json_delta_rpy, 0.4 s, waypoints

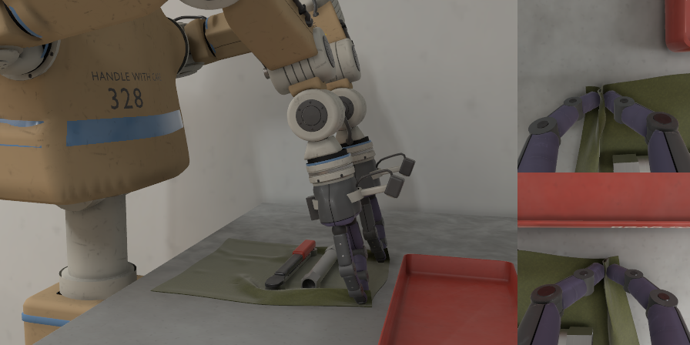R 454 -95 18, 26 0 -97, -4 -100 -1, 0, tips 0 -7 148, 0 10 148. L 457 100 17, 27 -2 -96, -4 -100 1, 1, tips 0 7 147, 0 -10 147. Base. Camera 559 -875 286, -30 94 -15, 95 30 0

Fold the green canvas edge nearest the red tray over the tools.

{"right": {"position": {"x": 0.1, "y": -1.7, "z": 1.1}, "rotation": {"roll": -0.3, "pitch": 0.2, "yaw": 0.0}, "thumb": {"thumb_x": 0.0, "thumb_y": 21.0, "thumb_z": -11.1}, "index": {"index_x": 0.0, "index_y": -28.1, "index_z": -15.1}}, "left": {"position": {"x": -0.2, "y": 1.5, "z": 0.9}, "rotation": {"roll": 0.2, "pitch": 0.2, "yaw": 0.0}, "thumb": {"thumb_x": 0.0, "thumb_y": -19.4, "thumb_z": -9.5}, "index": {"index_x": 0.0, "index_y": 25.3, "index_z": -13.5}}, "base": {"forward": 0.1, "left": 0.0, "turn_left": 0.0}}
